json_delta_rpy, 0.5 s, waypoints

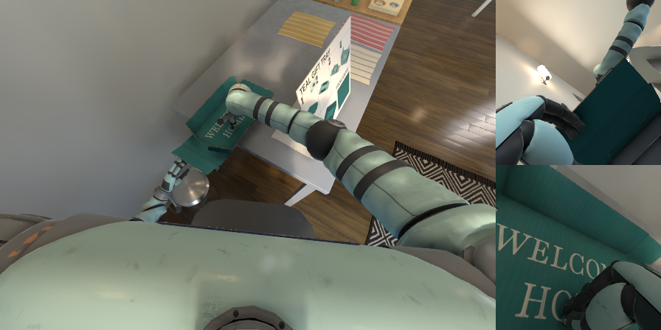R 509 113 813, -20 -12 -97, 83 50 -23, 0, tips 11 32 104, 18 38 104, 3 40 104. L 311 280 796, 86 -43 -28, -25 13 -96, 46, tips 12 -10 105, 18 -69 105, 3 -68 105. Base. Head 6 63. Camera 90 8 1400, 39 4 -92, 10 -100 -1

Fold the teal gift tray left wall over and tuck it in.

{"right": {"position": {"x": -2.6, "y": -1.2, "z": -6.8}, "rotation": {"roll": -0.2, "pitch": 0.3, "yaw": 0.0}, "grip": 0.01, "thumb": {"thumb_x": 0.9, "thumb_y": 4.4, "thumb_z": -1.2}, "index": {"index_x": 0.5, "index_y": 3.4, "index_z": 0.9}, "middle": {"middle_x": 0.0, "middle_y": 0.3, "middle_z": 0.3}}, "left": {"position": {"x": 10.4, "y": -5.0, "z": 30.4}, "rotation": {"roll": 0.4, "pitch": 0.1, "yaw": 0.0}, "grip": 0.58, "thumb": {"thumb_x": 0.1, "thumb_y": 0.0, "thumb_z": 0.0}, "index": {"index_x": 0.1, "index_y": 0.1, "index_z": 0.3}, "middle": {"middle_x": 0.0, "middle_y": -2.0, "middle_z": 0.0}}}
